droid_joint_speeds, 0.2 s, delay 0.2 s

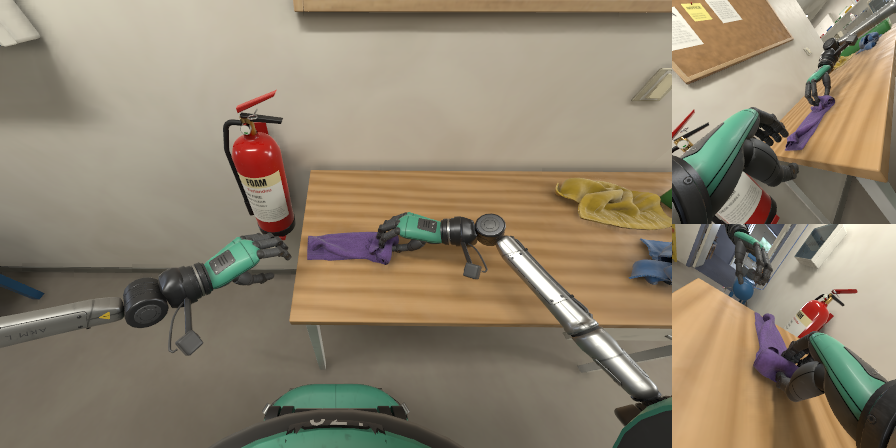R joints 14 41 -17 100 96 -57 -66, 465 -139 838, 16 42 -89, 31 84 45, 10, tips 16 42 121, 21 64 125, 4 69 125, -12 66 122, -28 68 109. L joints 75 84 -112 130 -103 -15 162, 382 130 885, 38 -47 -79, -51 61 -61, 44, tips 15 -18 124, 21 -77 125, 4 -76 125, -12 -77 121, -27 -78 109. Torso joints 266. Base. Head 0 43. Camera 126 0 1316, 66 0 -75, 0 -100 0

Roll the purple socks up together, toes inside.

[-0.15, -0.22, 0.19, -0.19, 0.38, -0.06, -0.51, 1.00, 0.001, 0.011, -0.003, -0.001, -0.005, 0.000, 0.000, -0.006, 0.000, 0.000, 0.000, 0.000, 0.000, 0.000, 0.000, 0.00, 0.00, 0.00, 0.00, 0.00, 0.00, 0.00, 0.54, 0.000, 0.000, 0.000, 0.000, 0.000, 0.000, 0.000, 0.000, 0.000, 0.000, 0.000, 0.000, 0.000, 0.000, 0.000, 0.000, 0.000, 0.000, 0.00, 0.00, 0.00]
